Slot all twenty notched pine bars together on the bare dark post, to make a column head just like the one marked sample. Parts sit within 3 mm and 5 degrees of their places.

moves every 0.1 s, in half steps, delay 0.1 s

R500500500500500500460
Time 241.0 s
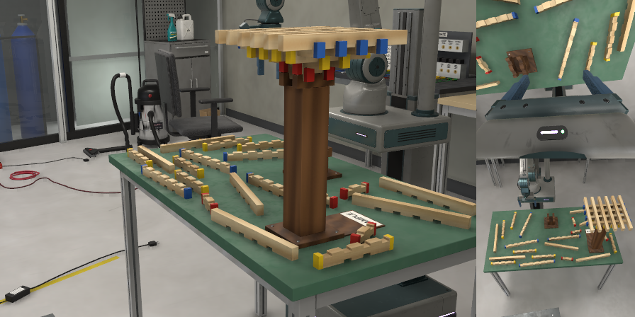C514 R523554713500600500456500590110e594456747

R503504489500494500460
R508514473500486500460
R512524452500476500469
R517530436500468500500
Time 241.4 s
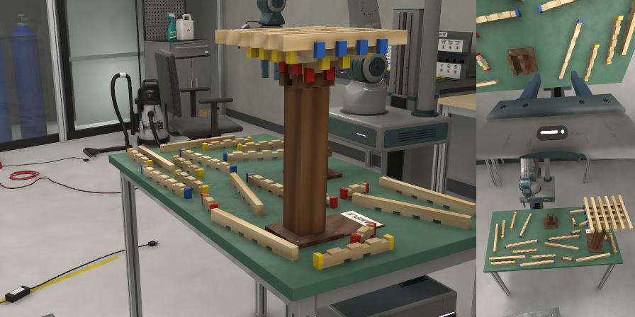C514 R524556710500600500450500586047e593456746

R521534427500464500500
R522536424500462500500
R523538426500462500500
R521536427498462501500
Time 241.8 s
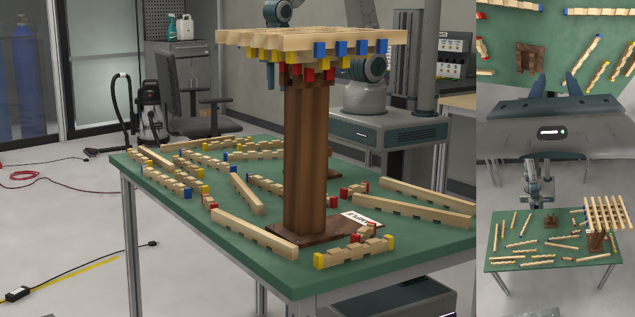C514 R528564694500600501429500570041e588457740

R522536424498462501500
R522536424498462501500
R522536424500462500500
R523536426500462500500
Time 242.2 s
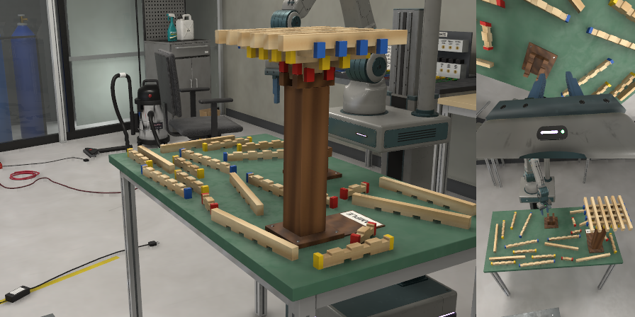C514 R532571678500600500412500548041e581460732

R520536425500462500500
R520536425497462499500
R520536425497462499500
R523536426498462501500
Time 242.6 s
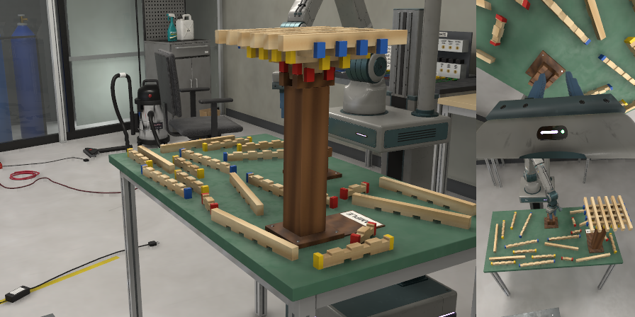C514 R537579662500600500402500522041e575465723

R523536426500462500500
R522536424500462500500
R520536425498462501500
R521536427498462501500
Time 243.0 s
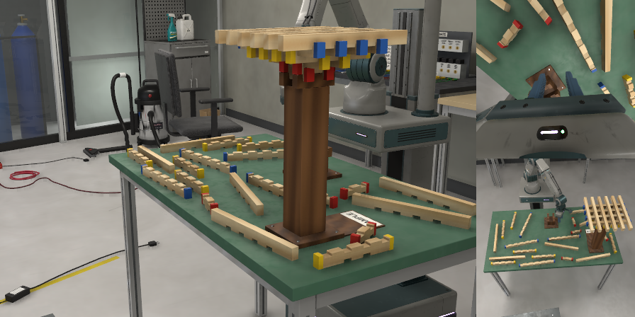C514 R541587647500600501400500494041e569473712

R521536427498462501500
R522536424500462500500
R520536425500462500500
R521538427498462501500
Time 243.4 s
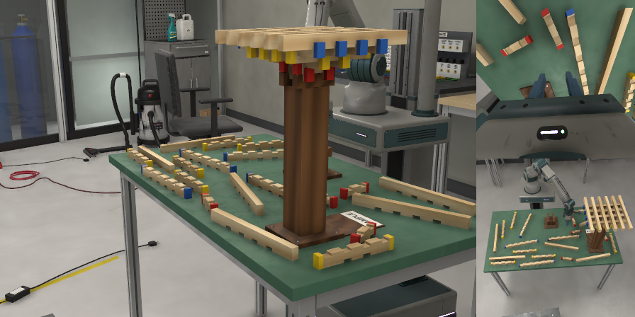C514 R546595631500600501406500466041e565482700

R520540429498464501500
R519544432498464501500
R515544446500470500500
R510542465500478500500
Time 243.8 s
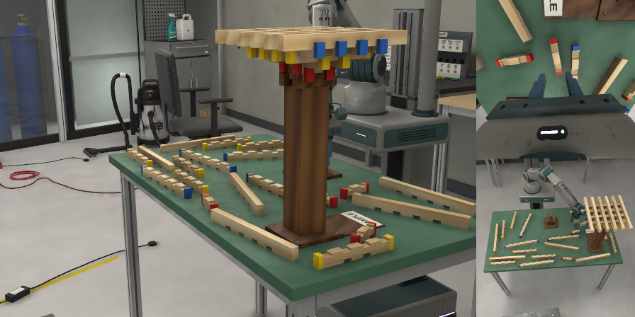C514 R550604616500600500418500442041e563494689

R505528484498488501500
R502512495
hold
hold
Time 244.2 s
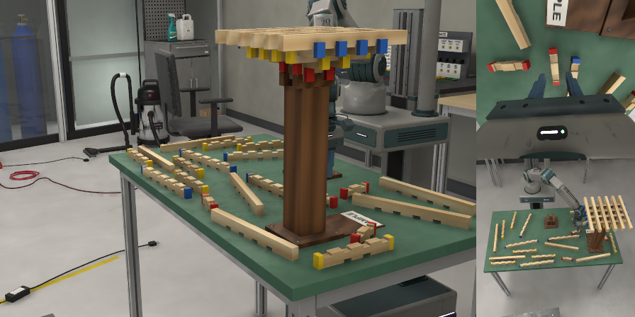C514 R551608613500600500423500436041e563500685

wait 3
R498500501
hold
hold
R500504500
R503524501
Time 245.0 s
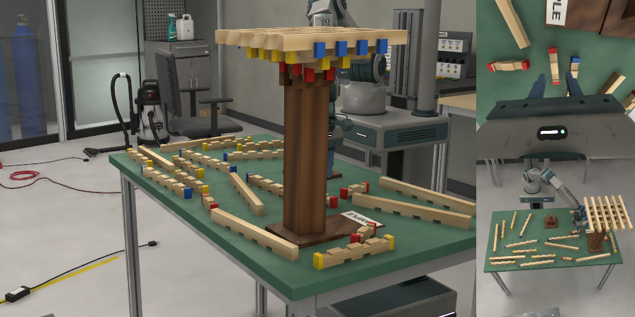C514 R551608613499600500423500437041e562500685

R504548500499498498500
R504562500
R500558500
R500544500
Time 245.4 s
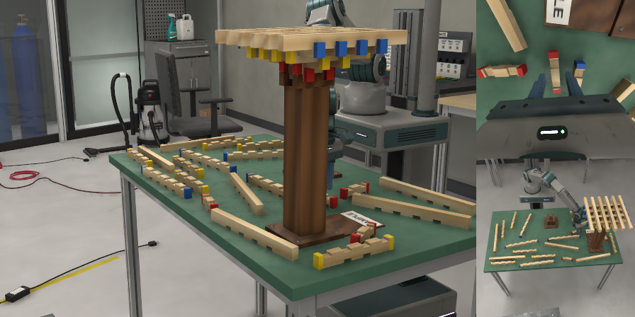C514 R551620613500600500423500436041e561506681

R500528500
R500514500
hold
hold
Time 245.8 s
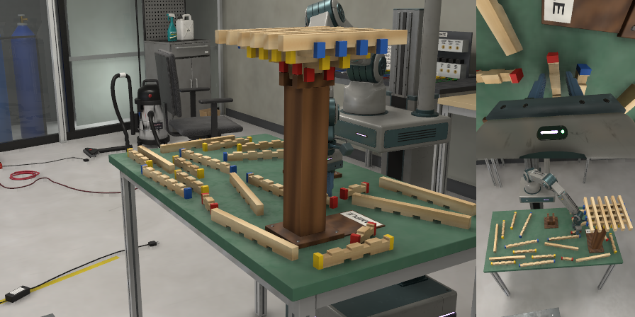C514 R551624613500600500423500436041e561508680

R500498500500500500460
hold
hold
hold
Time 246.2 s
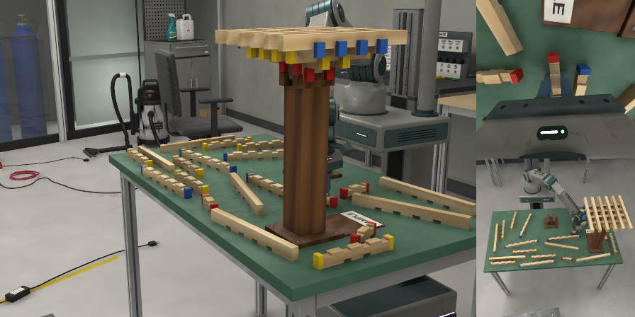C514 R551624613500600500423500436018e561508680

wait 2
R501476502
R500452509
R498434533500504500500
R496430559500506500500
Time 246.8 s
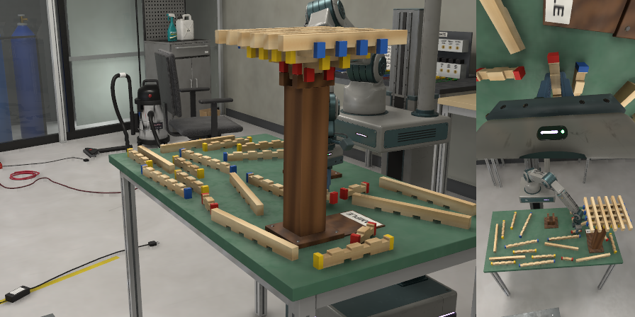C514 R551619613500600500423500436018e561505682

R494434579500508500500
R495444590502508499500
R493452595502508499500
R493456598503508501500
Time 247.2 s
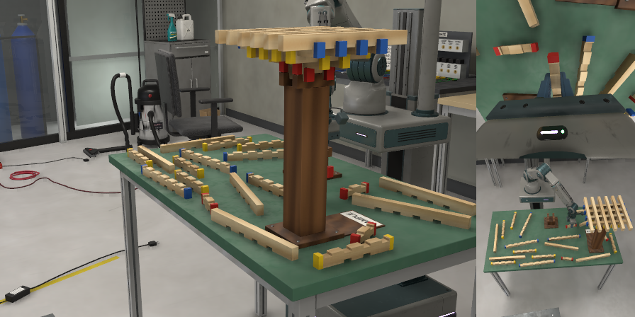C514 R550606628500600499420499440018e562489694

R494458600501508502500
R494460600502510499500
R493466602502510499500
R491474603502508499500
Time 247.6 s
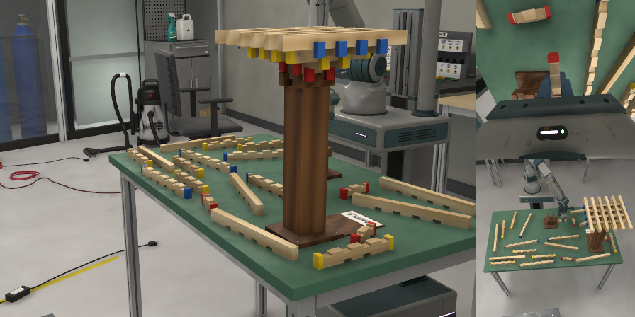C514 R549597649499600499416499445018e565476710

R495488601500508500500
R493504593500506500500
R495522565502504499500
R498532533502504499500
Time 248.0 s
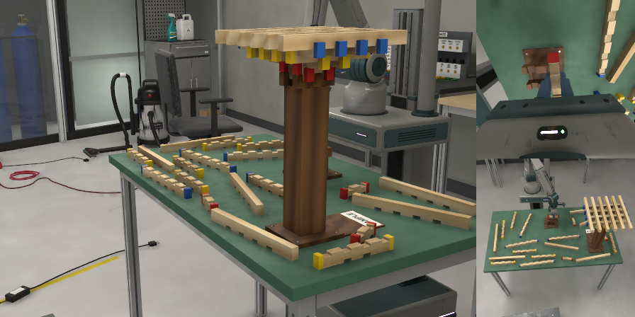C514 R548594670499600499413499450018e569467723

R499524510
R499508503
hold
R500500500
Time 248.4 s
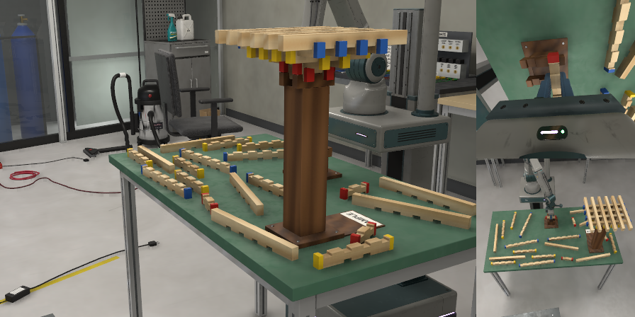C514 R547598674500600500412500452018e568468723

hold
hold
R502510499
R503520501
R503524501
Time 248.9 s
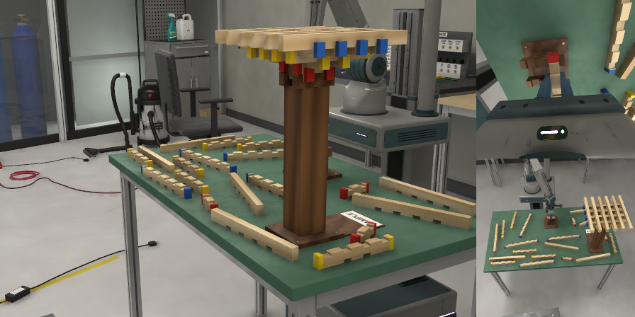C514 R547600674500600500412500452018e567469722

R500518500
R500514500
R500514500
R500510500
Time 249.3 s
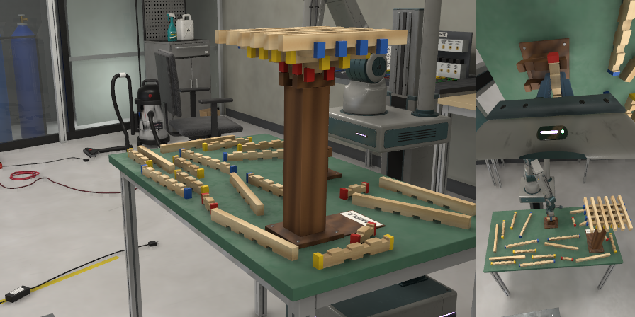C514 R548603674500600500412500452018e566471719

R500508500
hold
hold
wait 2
R500500500500500500523
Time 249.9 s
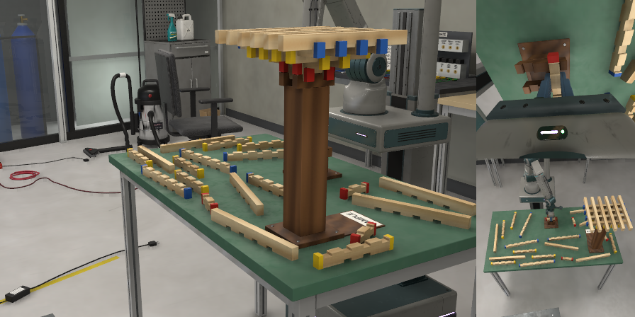C514 R548605674500600500412500452018e565471718

hold
hold
hold
R500486500
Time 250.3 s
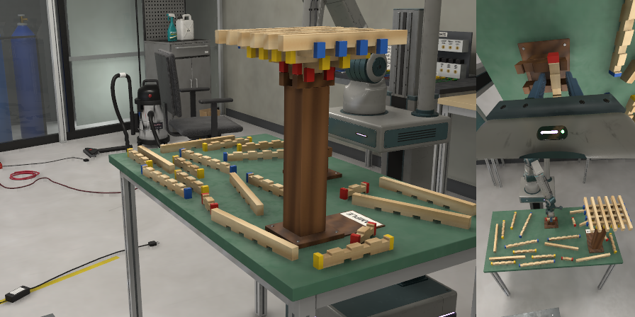C514 R548605674500600500412500452041e565471718

R500460500
R501440490501492502500
R504436470504480503500
R508452445507470505500
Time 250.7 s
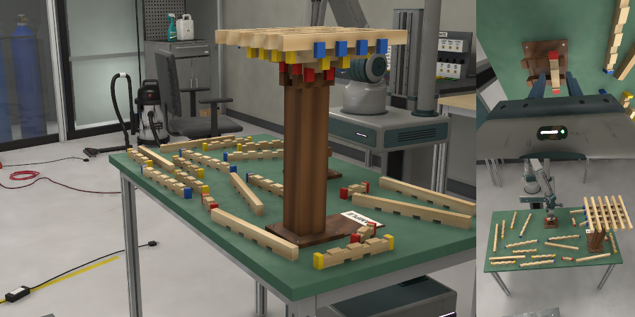C514 R548596673499600500414499448041e568468722

R512478427508464507500
R513498420508462507500
R512506415508462507500
R512506415507462508500
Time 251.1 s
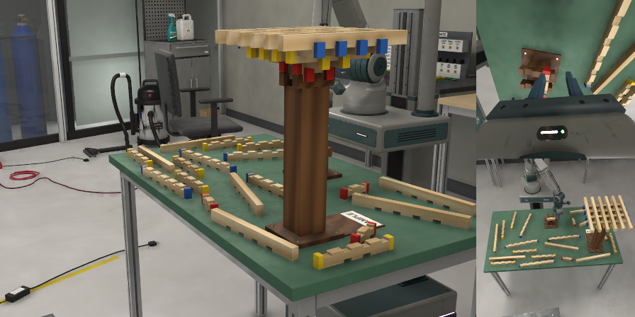C514 R550592655493600506433500426041e569472713

R513508417505460509500
R512508418505462509500
R512508418505462509500
R511508416503462510500
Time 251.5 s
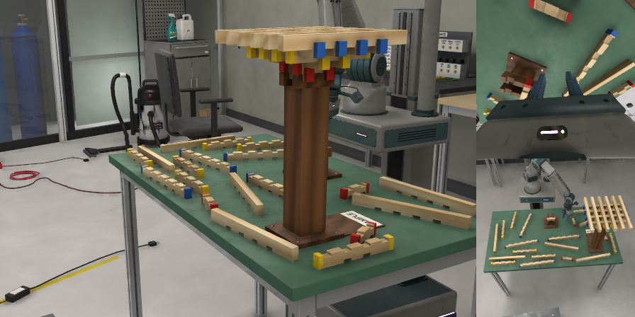C514 R552593640487599507453500411041e568477704

R511508416501460511500
R511508416501462511500
R511510416501462511500
R511510416500462509500
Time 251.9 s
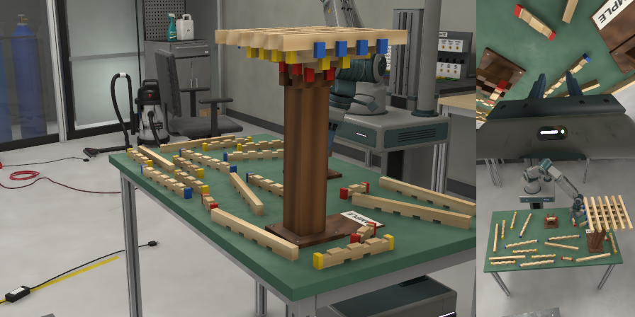C514 R555595622478597505480500402041e569486693

R511508416500460509500
R512506415499460510500
R512508415497462511500
R512508415497462511500
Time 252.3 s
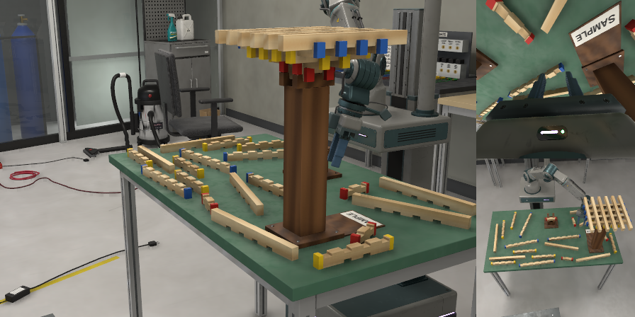C514 R557597604471596498509500400041e572495683

R511508414497462511500
R513508413497462511500
R513508413494462510500
R513508413494460510500
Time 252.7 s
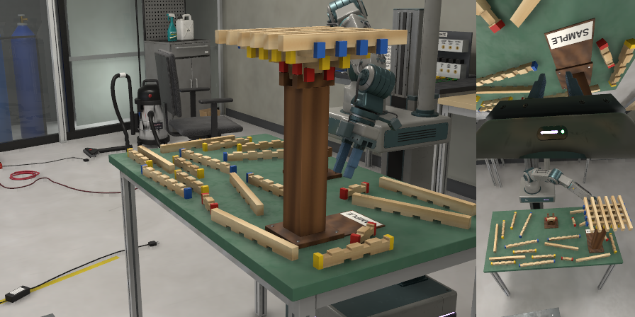C514 R560599586466593488536501407041e575506674

R511508414493460508500
R513508413493462508500
R513508413491462509500
R515512416490462508500
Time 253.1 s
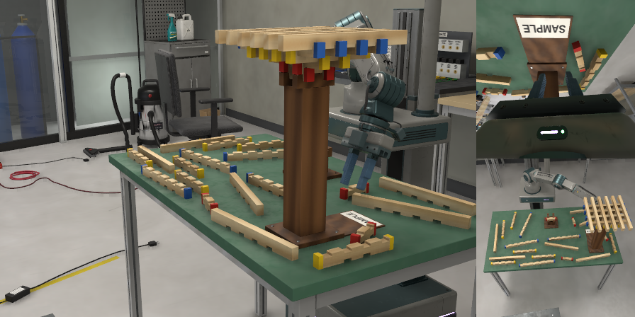C514 R563601568466590475560501420041e579518667

R514518419490460508500
R510522432492466507500
R507528455493476504500
R503522476494486501500
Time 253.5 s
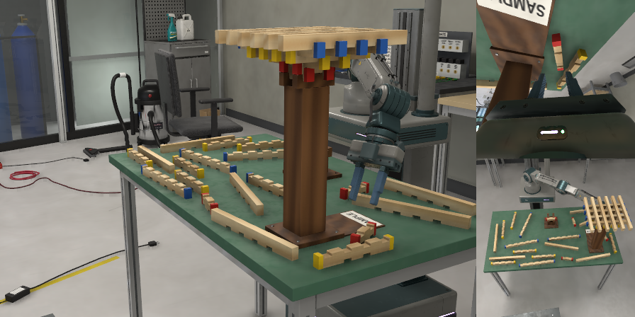C514 R566605553469587462579501438041e584533662

hold
hold
R500500500500500500500
hold
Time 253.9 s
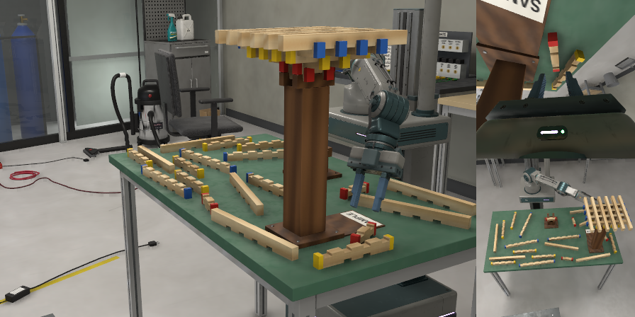C514 R566607551471586459581500442041e585537661

hold
hold
hold
R503524501
R504550503
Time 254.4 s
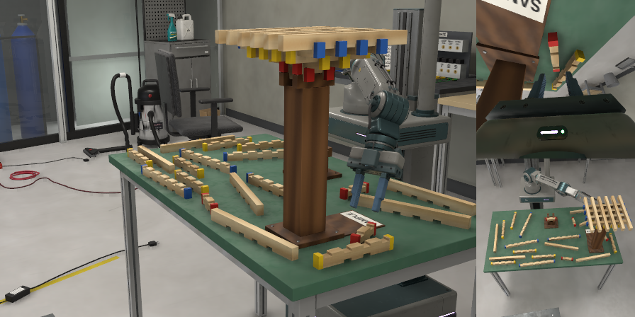C514 R566607551471587459581500441041e585538661

R504566503
R500558500
R500544500
R500530500
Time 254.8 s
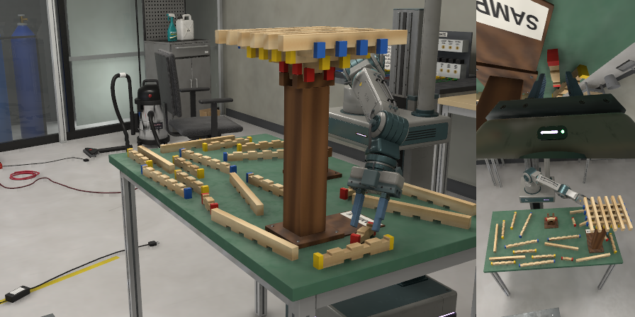C514 R566620551471587459581500442041e586545660

R500514500
hold
hold
R498500501500500500460
